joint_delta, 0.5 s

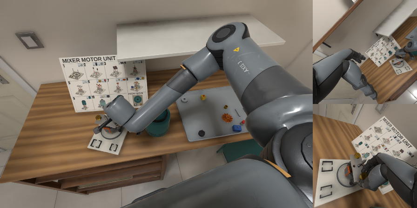R joints 83 39 -110 116 27 -59 107, 487 44 1026, 0 0 -100, 96 29 0, 22, tips 17 27 124, 25 65 125, 6 65 125, -13 40 67. L joints 16 89 43 124 110 -103 25, 390 328 1487, 0 1 -100, -94 35 0, 96, tips 17 13 122, 29 -106 123, 6 -107 125, -18 -107 121. Torso joints 841. Base. Head -20 54. Camera 120 -25 1586, 56 -20 -80, -34 -94 0

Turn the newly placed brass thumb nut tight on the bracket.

R441358606402674170798482t501512497i500495497m500498499r500500494 L495495499506495502501500 T504 B500500500
